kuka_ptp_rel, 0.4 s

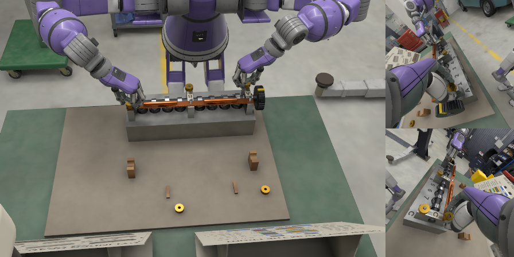R joints 147 76 -115 110 126 -68 -50, 420 -250 159, 0 -1 -100, 19 98 -1, 25, tips 15 28 124, 23 67 125, 6 68 125, -10 40 62. L joints 132 69 -96 132 115 -59 -23, 355 125 156, 0 1 -100, -12 99 1, 22, tips 15 -29 124, 24 -65 126, 6 -67 125, -10 -40 66. Torso joints 430. Base. Camera 1261 -134 1001, -65 6 -76, 8 100 1

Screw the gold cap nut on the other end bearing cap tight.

R: PTP_REL {A1 -8.87, A2 -13.48, A3 6.43, A4 -14.75, A5 8.23, A6 -22.96, A7 -37.84}
R: GRIP(28.8)
R: SET_thumb({thumb_x 0.0, thumb_y -1.4, thumb_z -0.1})
R: SET_ring({ring_x 0.0, ring_y 0.0, ring_z 3.2})
L: PTP_REL {A1 -4.39, A2 -4.26, A3 3.87, A4 -7.04, A5 10.93, A6 -6.99, A7 -22.68}
L: GRIP(5.2)
L: SET_thumb({thumb_x -0.4, thumb_y -1.8, thumb_z -0.3})
L: SET_index({index_x -0.3, index_y 2.9, index_z -0.8})
L: SET_middle({middle_x -0.1, middle_y 1.9, middle_z 0.6})
